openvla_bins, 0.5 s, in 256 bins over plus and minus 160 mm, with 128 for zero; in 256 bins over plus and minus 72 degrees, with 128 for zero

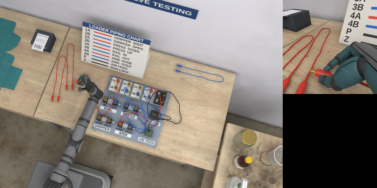R -393 -81 2032, -72 13 68, 12 -94 31, 3, tips 13 27 104, 13 49 105, 6 37 54. Base. Camera 1957, 2 -29 -96

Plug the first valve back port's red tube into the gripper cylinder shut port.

118 126 115 126 126 125 0 129 128 128 128 128 128 128 128 128 128 128 128
